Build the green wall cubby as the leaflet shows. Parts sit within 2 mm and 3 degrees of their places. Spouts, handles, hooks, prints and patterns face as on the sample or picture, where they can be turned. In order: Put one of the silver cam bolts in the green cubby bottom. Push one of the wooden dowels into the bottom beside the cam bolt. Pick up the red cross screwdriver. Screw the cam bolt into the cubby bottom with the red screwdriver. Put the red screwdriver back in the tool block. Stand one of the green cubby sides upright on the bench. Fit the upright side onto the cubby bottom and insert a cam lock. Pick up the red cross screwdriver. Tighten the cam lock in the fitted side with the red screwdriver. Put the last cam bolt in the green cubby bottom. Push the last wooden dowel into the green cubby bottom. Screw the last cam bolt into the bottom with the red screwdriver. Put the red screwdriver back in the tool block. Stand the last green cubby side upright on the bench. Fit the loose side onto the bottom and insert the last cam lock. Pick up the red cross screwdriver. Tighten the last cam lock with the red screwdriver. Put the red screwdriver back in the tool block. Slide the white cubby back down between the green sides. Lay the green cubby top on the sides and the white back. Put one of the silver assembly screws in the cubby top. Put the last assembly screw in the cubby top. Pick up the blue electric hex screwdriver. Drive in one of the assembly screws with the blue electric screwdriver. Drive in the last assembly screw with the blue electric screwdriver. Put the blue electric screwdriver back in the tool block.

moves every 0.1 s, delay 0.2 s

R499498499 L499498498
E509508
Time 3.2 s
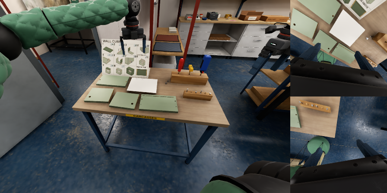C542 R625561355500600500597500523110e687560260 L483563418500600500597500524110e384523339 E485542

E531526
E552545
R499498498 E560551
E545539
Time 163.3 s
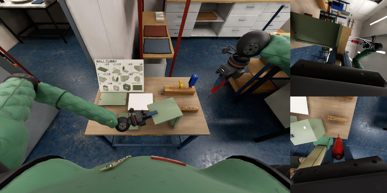C555 R595608344498600499594502534027e689548262 L516656330595500532500400500016e356597335 E500554

R531496499
R518497499
R507498499
R502498499
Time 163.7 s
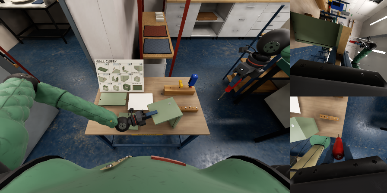C555 R613607344499600499594502534027e691549245 L516656330595500532500400500016e355597336 E500554

hold
hold
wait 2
R498498499
hold
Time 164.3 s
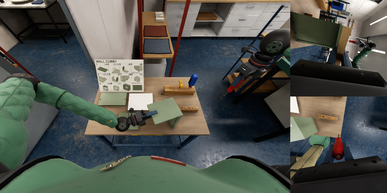C555 R614607343499600499594501534027e691549244 L516656330595500532500400500016e356597335 E500554

R498498499
hold
hold
L504497501500500503500
L511493503498500506500
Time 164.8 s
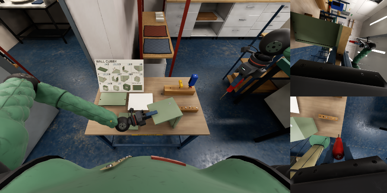C555 R613607343499600499594501534027e691549244 L516656330595500532500400500016e356597335 E500554

L521488507497500511500e522482524
L530484511495500514500e537466540
L538484513494501517500e554449552
L542485514494501518500e570436555
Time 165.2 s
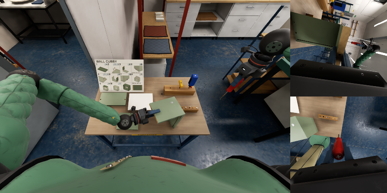C555 R614607344499600499594501534027e692549244 L524652333594513533512401504016e366588346 E500554

L543489514494501518500e579429550
R498498498 L542492514494501518500e582427539
Re499500505 L541496514494500518500e587428529
L540498513494500518500e589428518
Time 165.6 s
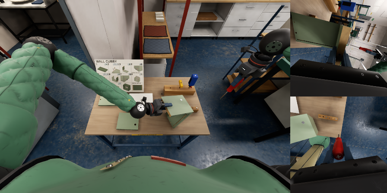C555 R614608344499600499594501534027e691549244 L539647338588538530536408512016e389565363 E500554

L539501513495500517500e591433507
L538503513496500515500e581446499
L538502513496499513500e579455491
L535501511497499512500e577457484
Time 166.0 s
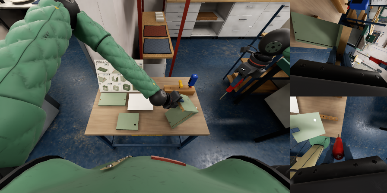C555 R612607343499600499594501534027e690549244 L558647344570568523564426521016e437524369 E500554

L530497509497500511500e576453476
L518478505499500506500e558446470
L505461502e533445470
L497455500501498499500e512454476
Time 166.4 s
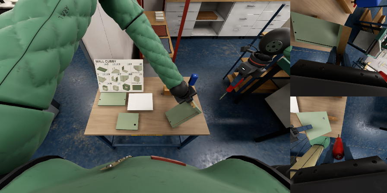C555 R612607343499600499594501534027e689549243 L572648348555582518578443526016e467501357 E500554

L497457502501496499500e508461478
L498469507501491499500e511475483
L500481512501486499500e514485487
L500489513501483500500e518492489
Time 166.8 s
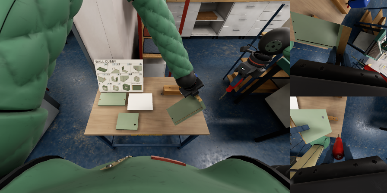C555 R611607343499600499594501534027e689549245 L573633350554582520577443528016e468485350 E500554

L499491514501481500500e514498494
L496492512500479499500e510502498
L493493512500478499500e513502496
L492495511501478499500e513505498
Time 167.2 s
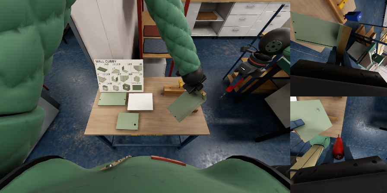C555 R612607343499600499594502534027e689549244 L573627356545582536566443549016e474479345 E500554

L491496510501478499500e501517510
L490497509501477499500e489529521
L489498508500477499500e486534524
L488498507500477499500e489532521
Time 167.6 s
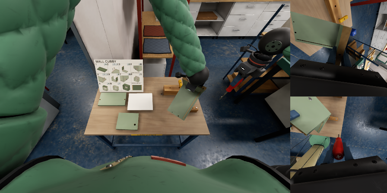C555 R611607343499600499594501534027e689549245 L570626361532581548548442566016e475481345 E500554

L488498504500477499500e490533520
L488498500501477499500
L489498499501479499500e499524511
L493497498501487499500
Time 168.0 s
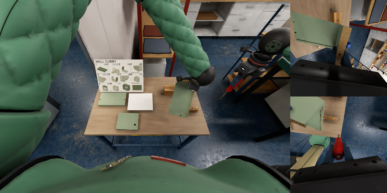C555 R612607343499600499594501534027e690549244 L565626365511581557519442579016e470494354 E500554

hold
hold
hold
L494497498500490500500e501514506
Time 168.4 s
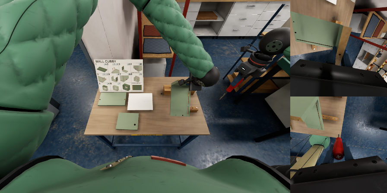C555 R612607343499600499594501534027e689549244 L563626365502581559505441581016e469498356 E500554

L489497497500480500500e494530514
L487498495501477500500
L487498493501477499500
L489497489501477499500
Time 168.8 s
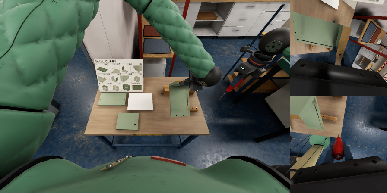C555 R612607343499600499594501534027e689549244 L560626365490581558490442581016e468505359 E500554

L489497487501477499500
L490497486501477500500
L490497486501476500500
L491497484501476500500
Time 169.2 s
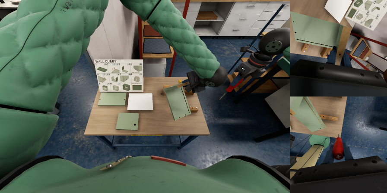C555 R612607343499600499594501534027e689549244 L555626361474581553466441573016e470508359 E500554

L492497483501478499500
L494499481501478500500e509512501
L496499481501478500500e510514501
L498500480501479500500e508516502
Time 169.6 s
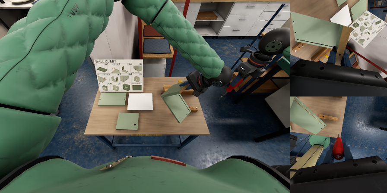C555 R612607343499600499594501534027e689549244 L551626354456581539440441554016e473513360 E500554

L499501480500480500500e507515502
L500503481500481500500e508514501
L501505482501482500500e508516501
L501510485501485501500e509518501
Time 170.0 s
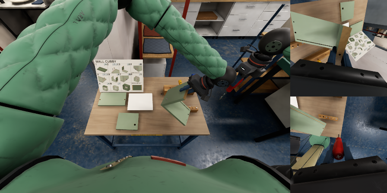C555 R612607343499600499594501534027e689549244 L550628346446581522426441532016e475518361 E500554

L501516488500489501500e510520501
L501523493e510522501
L500528497500499500500e510524501
L499531498e506533503
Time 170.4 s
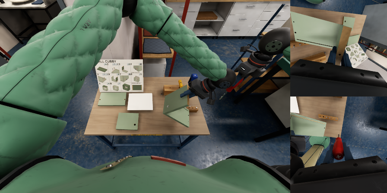C555 R612607343499600499594501534027e689549244 L551633341442581512421441517016e477523361 E500554

L496530499500500500500e495545507
L484528501499500494500
L472526504497500488500
L463524506496500484500
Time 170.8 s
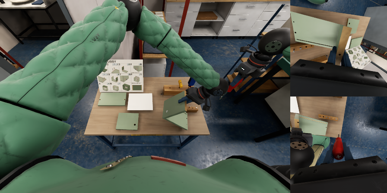C555 R611607343499600499594501534027e689549244 L551647341443581512420442516016e477537363 E500554

L459526505496500482500
L460529505496500482500e431522509
Re500501502 L463532505496500482500e430525504
L467533505497500483500e435527500
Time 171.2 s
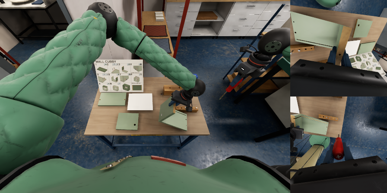C555 R611607343499600499594501534027e689549244 L538660343465593507408464518016e451545370 E500554

Re500499505 L472531504497500485500e443528497
L480524502498500490500e461524495
L489511501499500496500e485512497
L495505499e496504500
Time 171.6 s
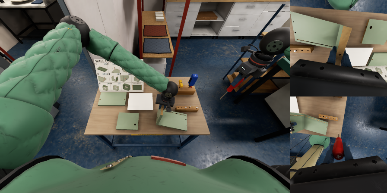C555 R612607343499600499594501534027e690549243 L525674346494600501402494519016e421557370 E500554

Le502501501
hold
hold
hold
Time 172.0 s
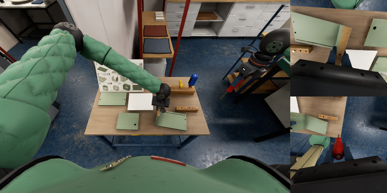C555 R613607343499600499594501534027e690549244 L523678347499600500402499519016e416560370 E500554

L498498499
hold
L499498499
hold
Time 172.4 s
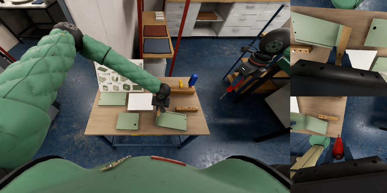C555 R612607343499600499594501534027e690549244 L522678347499600500402499520016e415560369 E500554

hold
hold
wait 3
L499499499500500500524
hold
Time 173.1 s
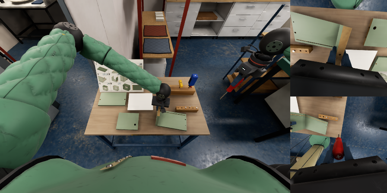C555 R612607343499600499594501534027e690549244 L523678347499600500402499520016e416560369 E500554

hold
hold
hold
hold
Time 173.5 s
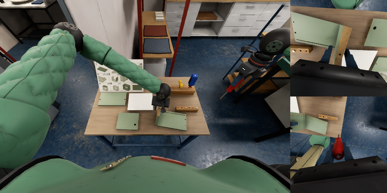C555 R612607343499600499594501534027e690549244 L523678347499600499402499520040e416560370 E500554

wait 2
L498495499
L498489499
L499479499
L500471500501499500500
L505470501501496500500
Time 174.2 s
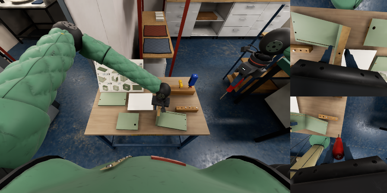C555 R612607343499600499594501534027e690549244 L522676347499600499402499520040e415559369 E500554

L513475502500490500496
L530493506500478500500e526507504
Re499500506 L546512510500466499497e542526504
L553521513500461499500e547537501
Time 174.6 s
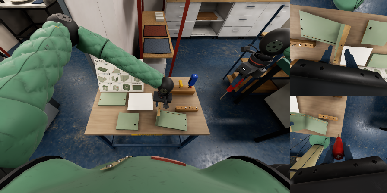C555 R613607343499600499594501534027e691549244 L527664348499600500400499508036e419553370 E500554

L554522514500459500497e547536499
L552524512501459500500e549539496
L552522512501459499497e549539493
L552520512501460499500e549534491
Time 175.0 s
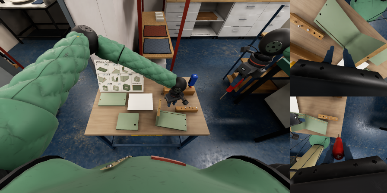C555 R612608343499600499594501534027e690549244 L547673353499600499409499458030e433565370 E500554

L551521512501460499497e550534488
L550521512501462499500e549534485
L547519511501464499500e547532483
L535515509501472499500e538525485
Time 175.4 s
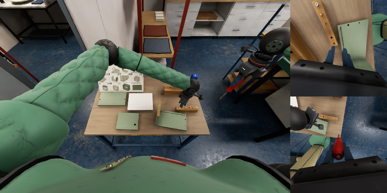C555 R612607343499600499594501534027e690549244 L569682358500600500449500414024e453578366 E500554

L526511507501479499500e531519487
L514505504501488499500e521512491
L506501501500494499500
L501499500
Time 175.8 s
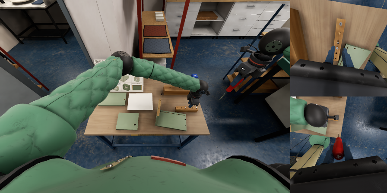C555 R612607343499600499594501534027e689548244 L586690362500600500490500401024e467588361 E500554

hold
L500499499501500500500
hold
hold
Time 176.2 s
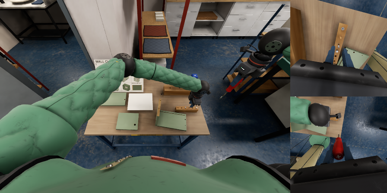C555 R612607343499600499594501534027e690549244 L588691362501600500495500400024e469589360 E500554

hold
hold
hold
hold
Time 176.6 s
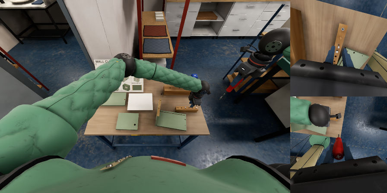C555 R612607343499600499594501534027e689549244 L588691362501600500496500400024e469589360 E500554

hold
L499497499
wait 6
L499501499
L499504499
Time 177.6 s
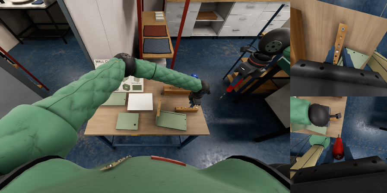C555 R612607343499600499594501534027e689549244 L588690362501600500496500400024e469589360 E500554

L499508499
L498512499500500501500
L498515499
L499514498
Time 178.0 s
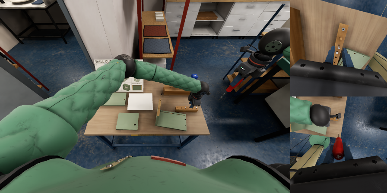C555 R612607343499600499594501534027e689549244 L588694363500600500495500400024e470592359 E500554

L498510499500500500500
L498505499
hold
hold
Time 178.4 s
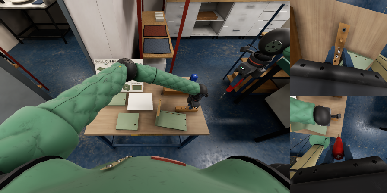C555 R612607343499600499594501534027e689549244 L588700362500600500495500400024e470595357 E500554

L499498499500500500476
hold
hold
hold
hold
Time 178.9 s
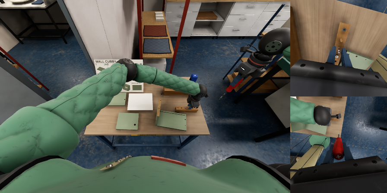C555 R612607343499600499594501534027e689549244 L588700362500600500495500400007e471595357 E500554

hold
L499497499
L499496499
L499493499e507498499
L499490497
L496486491
